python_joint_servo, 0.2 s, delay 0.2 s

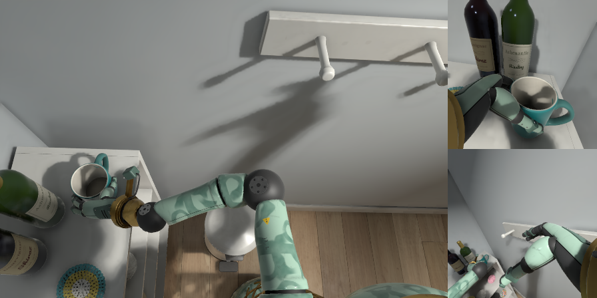R joints 147 52 78 79 -27 -66 42, 360 -96 1440, -23 84 -49, 95 29 5, 81, tips 13 -10 103, 18 89 104, 3 90 105. L joints 89 2 -68 104 157 -33 -13, 349 556 1041, 67 33 -66, 47 -88 4, 70, tips 12 5 105, 17 -79 105, 3 -77 106. Torso joints 806. Camera 149 316 1788, 38 -6 -92, 1 -100 7
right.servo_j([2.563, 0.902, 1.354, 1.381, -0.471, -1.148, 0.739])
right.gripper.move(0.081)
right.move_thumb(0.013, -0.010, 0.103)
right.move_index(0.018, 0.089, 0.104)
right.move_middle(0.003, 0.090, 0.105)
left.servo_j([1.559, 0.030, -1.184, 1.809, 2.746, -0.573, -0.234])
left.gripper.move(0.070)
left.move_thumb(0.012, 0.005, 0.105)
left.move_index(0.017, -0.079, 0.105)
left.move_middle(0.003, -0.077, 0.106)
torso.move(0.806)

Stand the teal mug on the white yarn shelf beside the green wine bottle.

left.servo_j([1.570, 0.028, -1.186, 1.817, 2.738, -0.576, -0.234])
left.gripper.move(0.055)
left.move_thumb(0.014, -0.033, 0.105)
left.move_index(0.016, -0.049, 0.102)
left.move_middle(0.004, -0.059, 0.104)
